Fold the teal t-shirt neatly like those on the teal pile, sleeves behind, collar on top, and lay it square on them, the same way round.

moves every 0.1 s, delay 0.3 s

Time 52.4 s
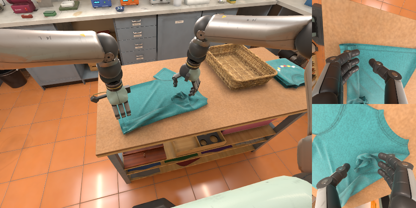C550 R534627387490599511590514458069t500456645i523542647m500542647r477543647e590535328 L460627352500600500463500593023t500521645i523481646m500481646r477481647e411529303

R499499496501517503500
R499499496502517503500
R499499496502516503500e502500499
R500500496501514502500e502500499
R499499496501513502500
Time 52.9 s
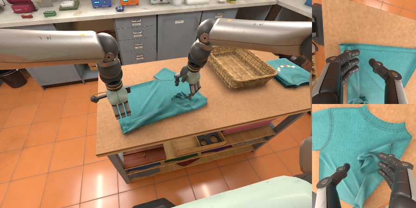C550 R534627386489598517570520431069t500456645i523542647m500542647r477543647e595538326 L460627352500600500463500593023t500521645i523481646m500481646r477481647e411529303

R499500496501512502500
R500500497501511502500
R500499497501510502500
R499500498501508502500
R498505499500505501500
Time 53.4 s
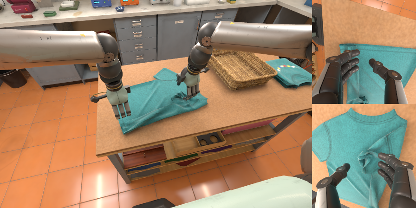C550 R534628385490597522548524416069t500456645i523542647m500542647r477543647e597539325 L460627352500600500463500593023t500521645i523481646m500481646r477481647e411529303

R498511500
R498513502
R498513504
R497510506
R496508507
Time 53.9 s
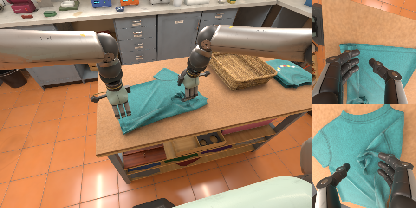C550 R534630385490597524536526410069t500456645i523542647m500542647r477543647e597541326 L460627352500600500463500593023t500521645i523481646m500481646r477481647e411529303

R495504510
R495501511
R495499511
R495499512
R495499512
